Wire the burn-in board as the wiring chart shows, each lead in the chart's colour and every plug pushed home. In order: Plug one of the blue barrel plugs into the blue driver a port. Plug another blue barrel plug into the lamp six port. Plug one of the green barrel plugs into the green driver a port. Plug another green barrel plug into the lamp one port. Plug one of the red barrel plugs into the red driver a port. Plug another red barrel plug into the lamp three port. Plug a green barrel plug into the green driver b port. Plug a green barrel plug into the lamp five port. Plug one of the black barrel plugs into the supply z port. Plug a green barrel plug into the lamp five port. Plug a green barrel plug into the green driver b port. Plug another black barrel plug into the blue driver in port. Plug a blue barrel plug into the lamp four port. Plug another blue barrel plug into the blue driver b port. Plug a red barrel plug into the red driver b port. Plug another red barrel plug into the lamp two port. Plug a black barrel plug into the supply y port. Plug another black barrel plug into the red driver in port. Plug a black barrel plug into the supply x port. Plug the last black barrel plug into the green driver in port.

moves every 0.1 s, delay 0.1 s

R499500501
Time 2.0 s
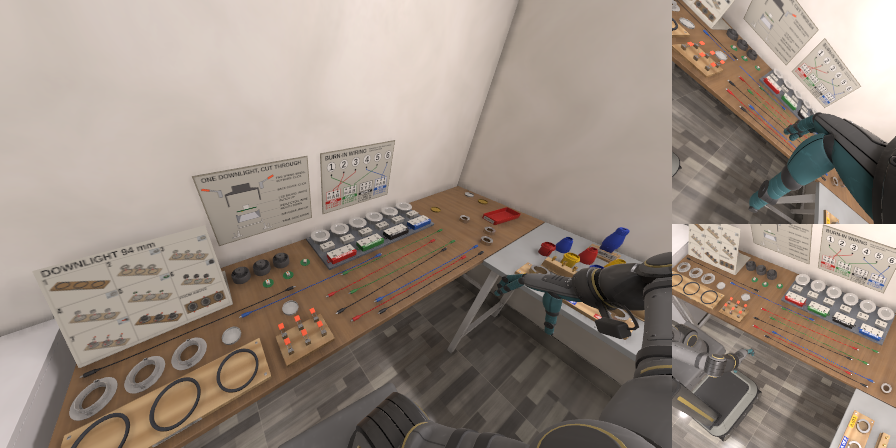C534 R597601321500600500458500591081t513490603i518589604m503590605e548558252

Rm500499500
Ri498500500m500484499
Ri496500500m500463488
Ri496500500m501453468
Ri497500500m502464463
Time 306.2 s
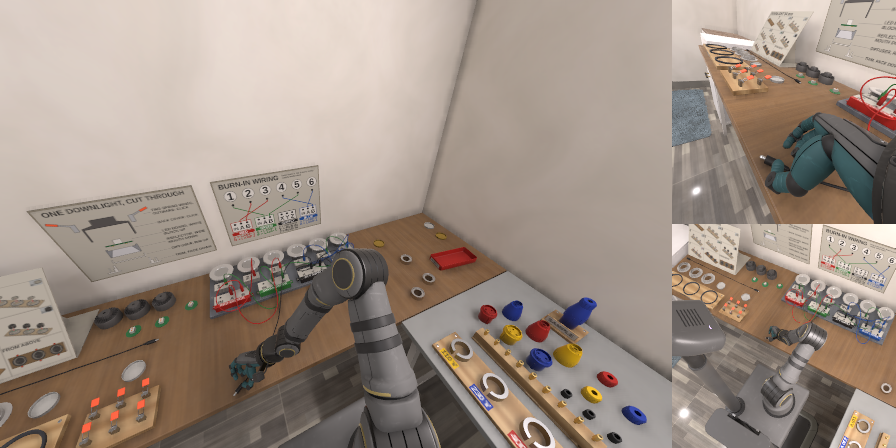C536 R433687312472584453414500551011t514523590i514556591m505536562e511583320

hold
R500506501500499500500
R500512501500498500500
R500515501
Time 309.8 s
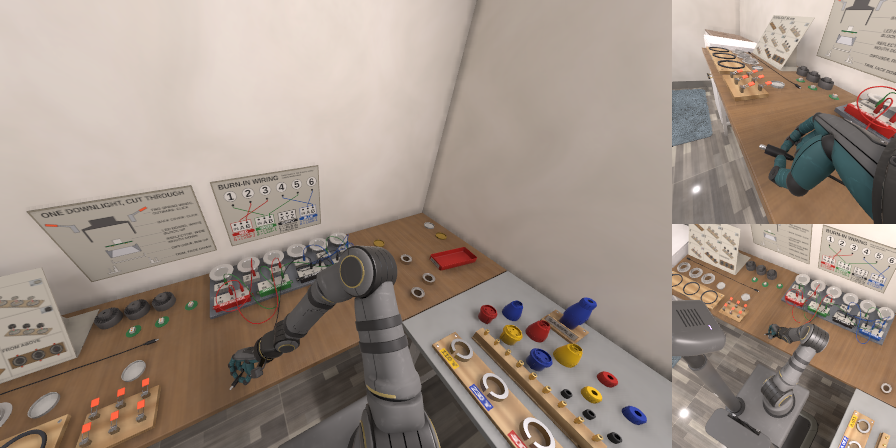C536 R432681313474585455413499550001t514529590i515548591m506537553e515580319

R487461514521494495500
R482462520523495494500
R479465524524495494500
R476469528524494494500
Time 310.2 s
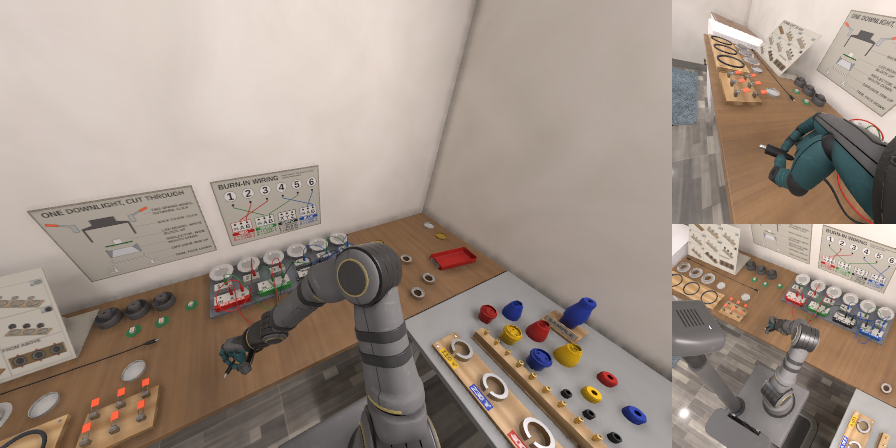C536 R429670318481594473410494544001t514529590i515548591m506537553e513571309

R475471531524494495500
R474475534524494495500
R473477535525494495500t502509495i502491495
R473480536525494494500t502511494i502490494
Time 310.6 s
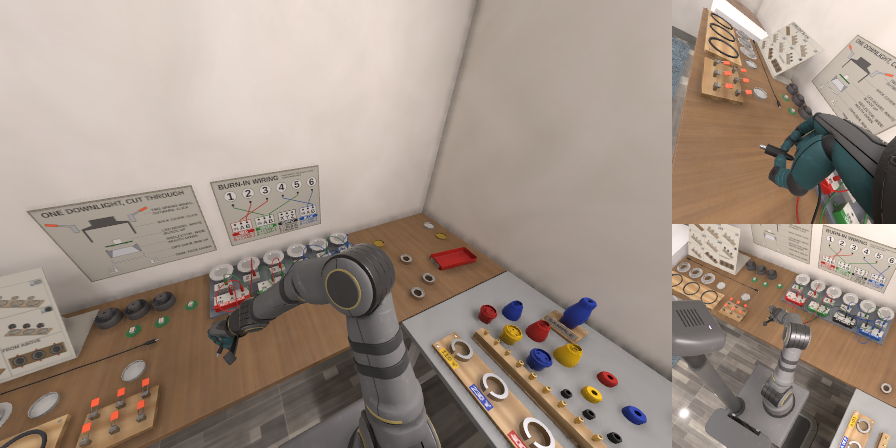C536 R421662328487599497407489536001t514529590i515548591m506537553e509567303

R473480537525494494500t502513493i502488493
R473482538525494494500t502514492i503486491e472505486
R473484539525495495500t503516491i503485490e470508487
R474486539525495495500i502484489e469510489
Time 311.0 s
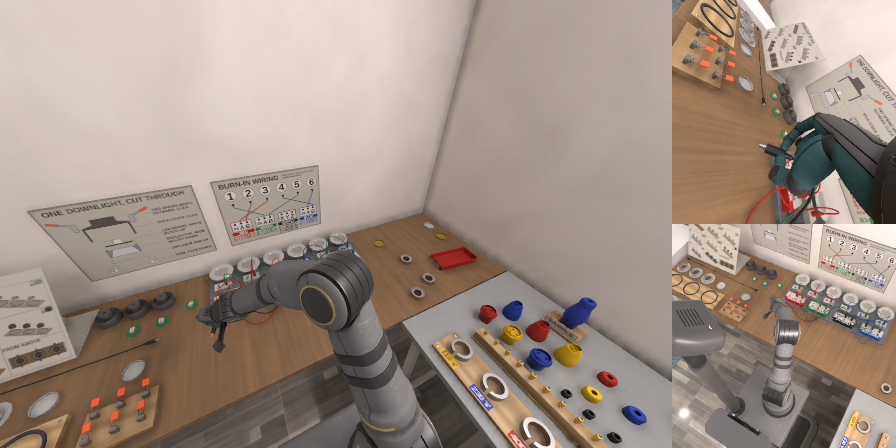C536 R413656340493597523404487526001t515529590i516548591m506537553e501567298

R474488540525494495500i503485490e470513492
R474489541525494494500e471516496
R474491542525494494500
R475492542525494494500
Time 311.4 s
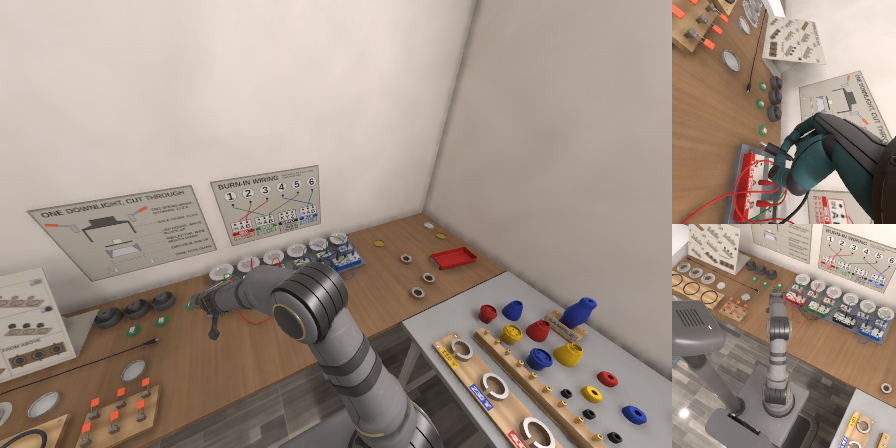C536 R405653353497588547402488517000t515530590i516548591m506537553e491571296

R476494543525494495500
R477497543525494495500
R479501544524494495500
R480507544523495495500
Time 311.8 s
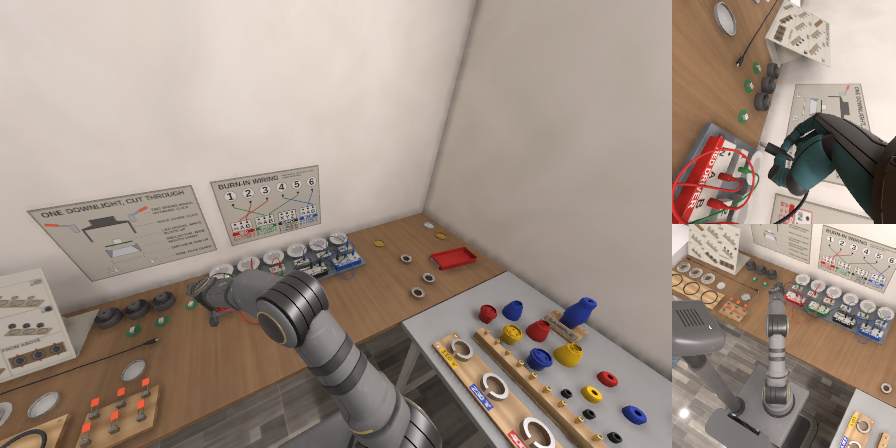C536 R397651367498573568401491507000t515530590i516548591m506537553e484578298

R483516544520495496500
R487532537514497497500
R492545529
R496550518
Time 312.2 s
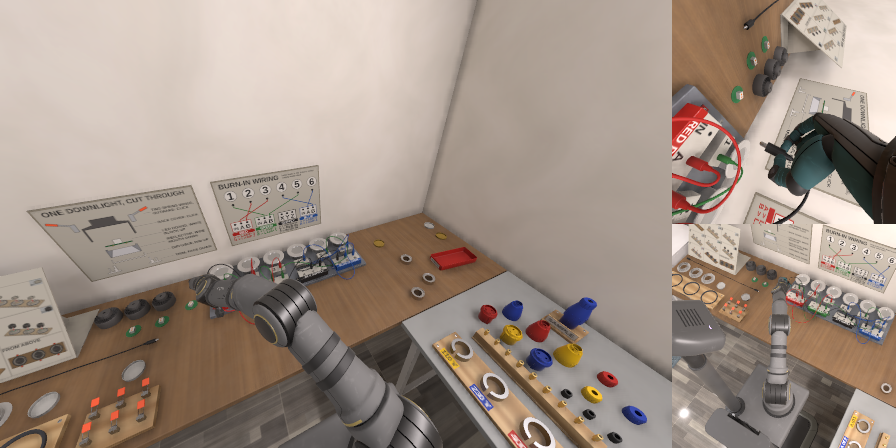C536 R392656379498558581400495501000t515530590i516548591m506537553e479590304

R499546510
R501537505
R502528502t501514493i502487492
R501518501t500509496i501491496m500501499
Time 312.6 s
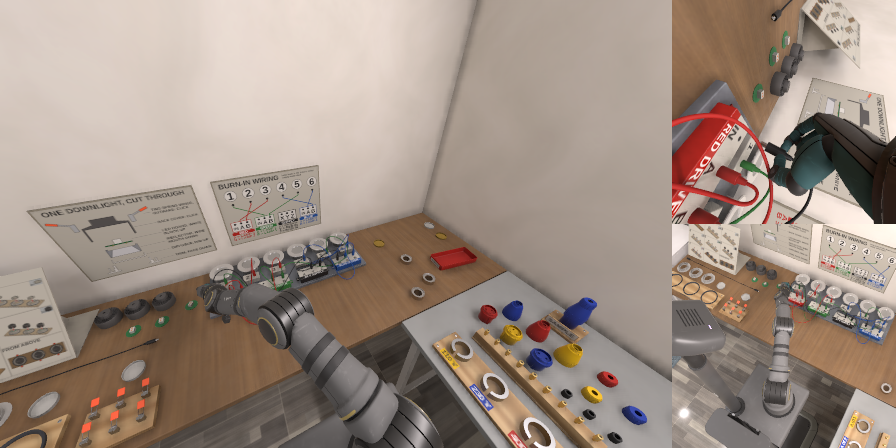C536 R391669383498557582400495501000t515530590i516548591m506537553e477602309

Rt500508496i501492496
hold
hold
hold
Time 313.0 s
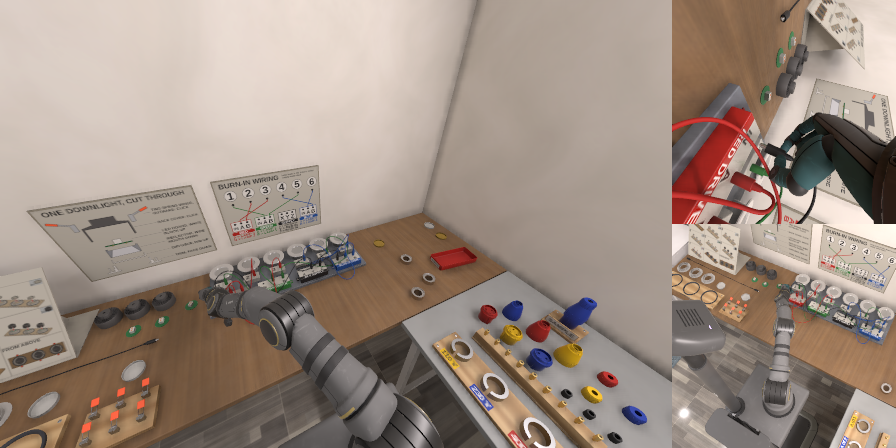C536 R391673383498557582400495501001t515530590i515548591m505538552e477605311

hold
R502503500504500500500
R502505500507500501500
R501507500
R501507501
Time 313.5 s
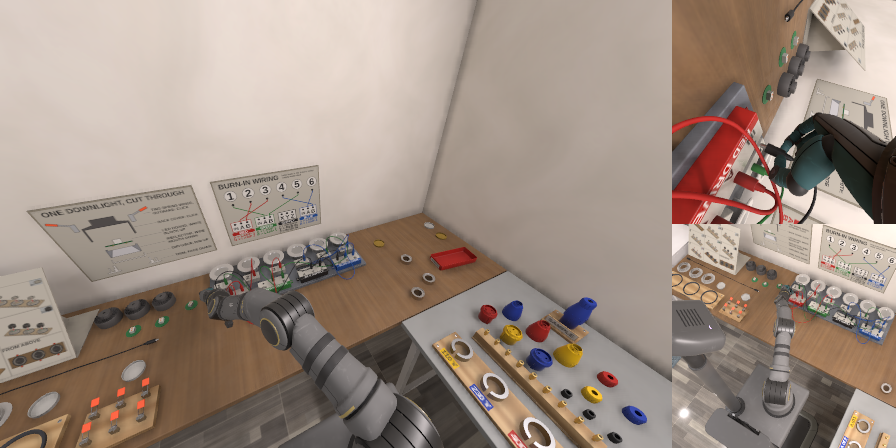C536 R391674383498553585400495501001t515529590i515548591m505538552e477606311

R500506500
R501506501
R501505500
R501504500
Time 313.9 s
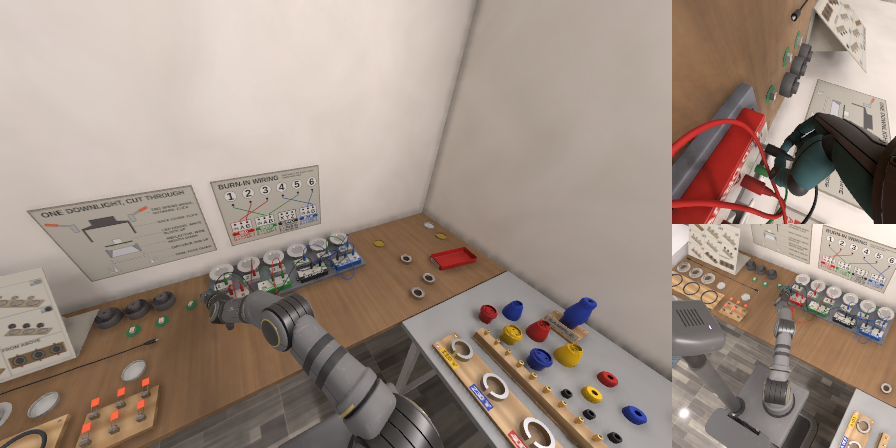C536 R391676383498551586400494501001t514530590i515548592m505538552e477608312

Rt502510495i502490494m500499501
Rt502512494i502488493
Rt502513493i503487492m500500501
Rt503515492i503485491
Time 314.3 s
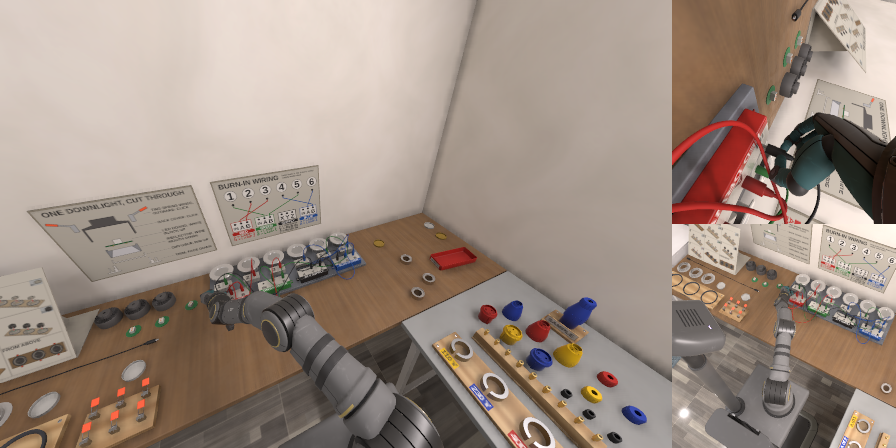C536 R391676383497551586400494501001t514530590i517548592m506538553e476609312

Rt503517491i503483489
Rt503517490i504483488
R502502501t504519489i505481487
R502503501499499502500t504520487i505480485
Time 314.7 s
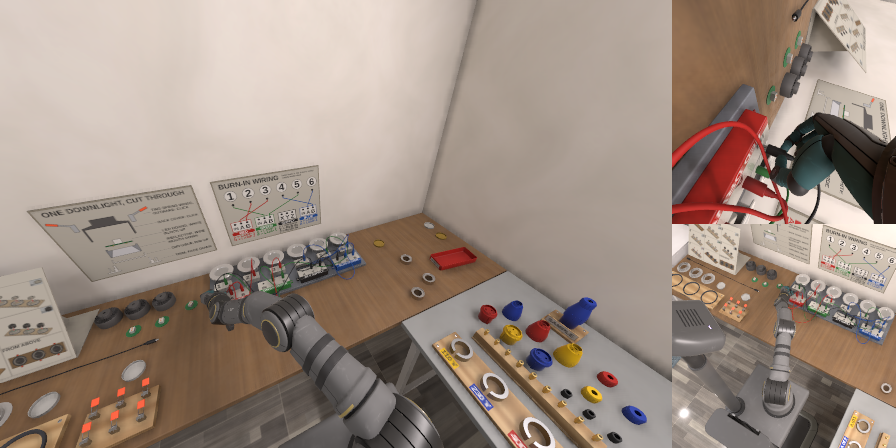C536 R391676383497551586400494501000t514530590i515548592m505538553e476609312

R503503501497499503500
R503505501
R503506501497500502500
R502508500
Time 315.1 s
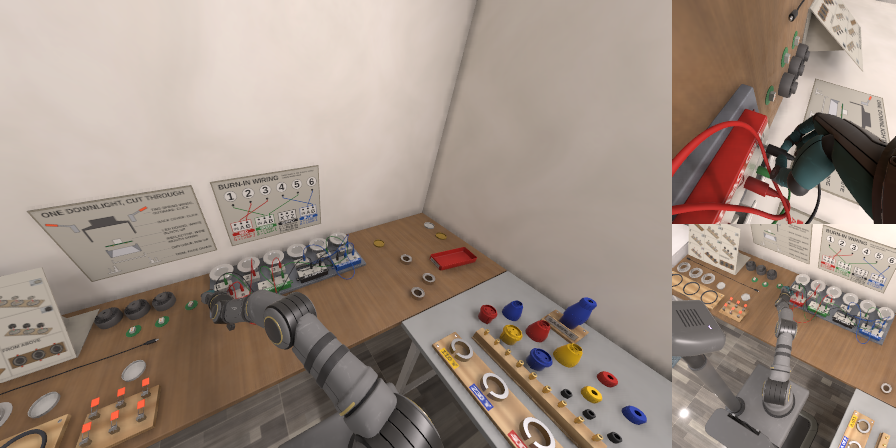C536 R391676383495553585400491500000t513531590i515548592m505538553e477609313

R502510500
R502511500
R502512500
R502513500
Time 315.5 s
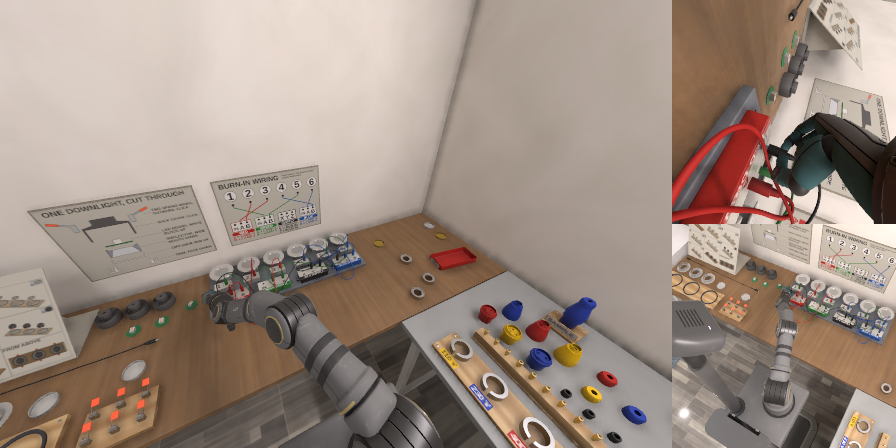C536 R391677384495553584401490501000t513531589i515548592m505538553e477610314

R503513500
R502510500
hold
R502507500
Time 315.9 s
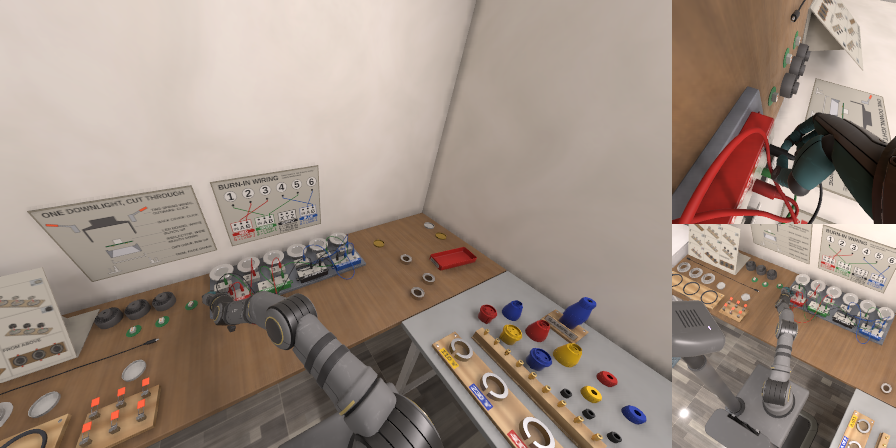C536 R391678384495553584401489501000t512531589i515549592m505538553e477611314

R502505500
R501504500
hold
hold
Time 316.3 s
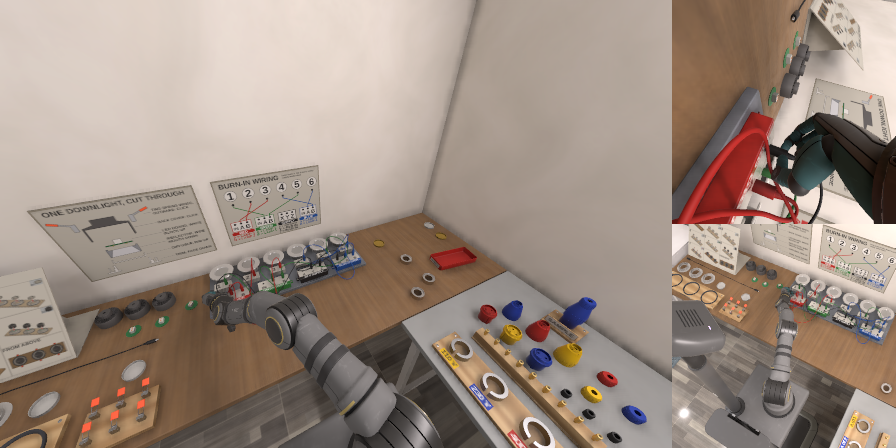C536 R391678383495554584401490501000t512531589i515548592m505538553e477611314

hold
R502503500
R501501500t504513492i503486490m500499502
R501500500t503501499i501498497m500498506
R501499499t502492502i499508500m500499506
R502494492t501490502i498509500m500500505
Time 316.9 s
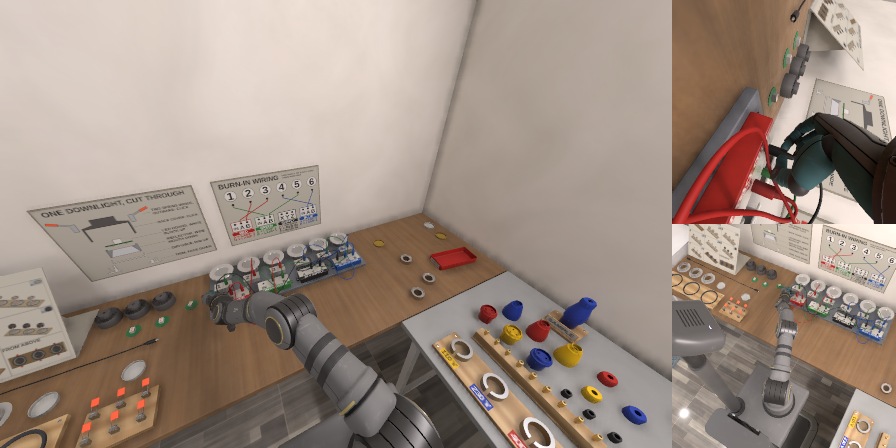C536 R391678383495554584400490501000t514530589i516549591m506536557e478610313

R502486484t501489503i499509501m500500505
R502474474499502501500t500495500i499504500
R503464468498505501500t500499499i500501500
R503456467496510501500i500499500
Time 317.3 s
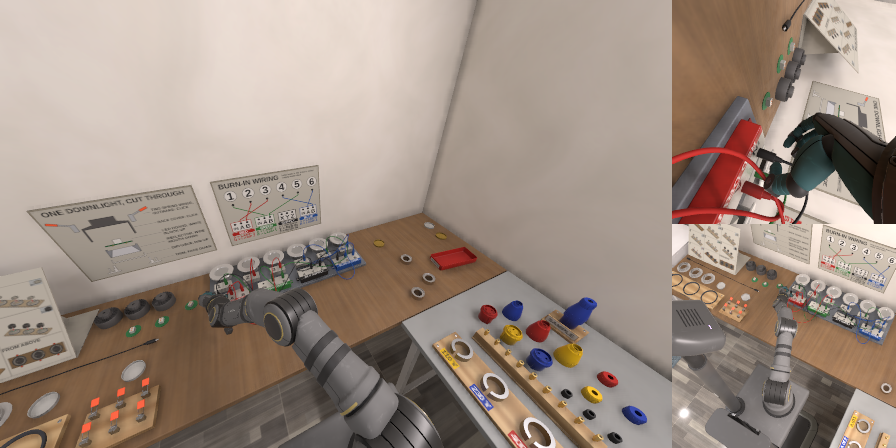C536 R392674378496554584401490501015t514520591i514558592m505536562e478605312

R503452469495513501500
R503454475495514501500t500501500
R502459481495513501500
R502467487496510501500
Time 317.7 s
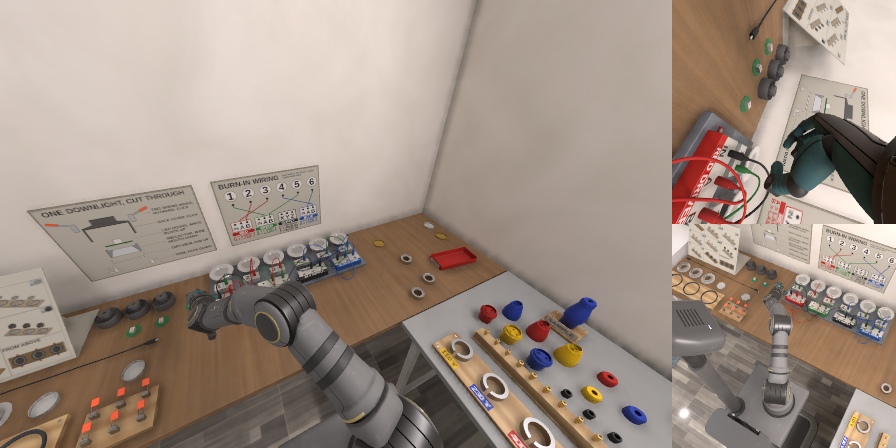C536 R393660369505558581402489514013t514521591i514557592m505536563e478592306

R502475491497508501500
R501484494498505501500
hold
R501496500
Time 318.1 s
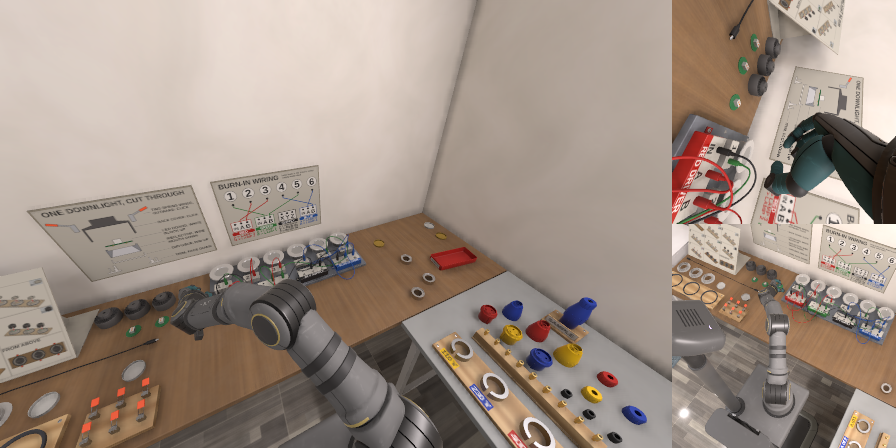C536 R393653366511561579403488523013t514521591i514557592m505536563e479587302

hold
hold
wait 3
B501505500
B503513500
